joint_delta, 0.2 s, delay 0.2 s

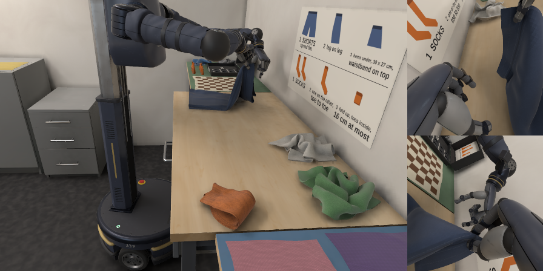R joints 82 22 -91 105 48 -32 12, 513 133 356, 43 29 -85, 6 94 35, 0, tips 13 37 125, 17 52 126, 6 45 63, -10 43 56, -22 42 51. L joints 58 53 -54 79 101 -72 -32, 568 276 287, -21 -15 -97, -62 79 1, 42, tips 15 -7 124, 15 -86 126, 7 -43 74, -10 -40 66, -22 -39 59. Torso joints 759. Base. Camera 437 -1190 624, -8 89 -45, 99 11 4

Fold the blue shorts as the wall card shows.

R479502519554450452544500t506532486i506468483m500500500r499500500l500500500 L537397469346575375396499t500500500i500500500r500500500l500500499 T499 B500500500
